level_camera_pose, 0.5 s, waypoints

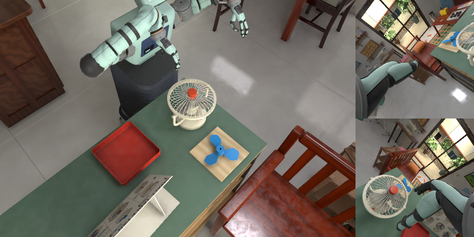R -26 857 822, 0 100 0, 70 0 -72, 81, tips 13 -7 104, 18 85 105, 3 87 105. L 283 879 1046, 0 100 -1, -63 1 77, 8, tips 41 -72 67, 18 -92 103, 3 -92 105. Base. Camera 1230, 1 85 53, 100 -1 0
R493714455500600500570500428081t500500500i500500500m500500500 L571720511500600499437501577008t500500500i500500500m500500500 B500500500

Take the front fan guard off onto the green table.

R508735450500600500570500428066t500507501i500493500m500491500 L560733508499600492467507594008 B500499500
